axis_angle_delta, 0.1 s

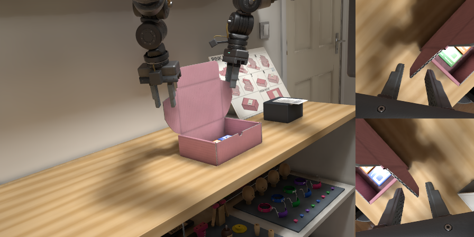R 650 -150 184, 12 21 -97, 87 -49 0, 37. L 645 164 183, 13 -21 -97, -86 -51 0, 36. Base. Camera -101 793 384, 72 -65 -25, -68 -72 -9

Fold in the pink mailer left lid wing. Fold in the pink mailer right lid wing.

right position: -0.3 1.3 -0.5; rotation: 0.93 -0.34 0.13 0.5; gripper: 0.0
left position: -0.3 -1.4 -0.3; rotation: -0.10 -0.99 -0.11 0.1; gripper: 0.0
base: 0.0 0.0 0.0
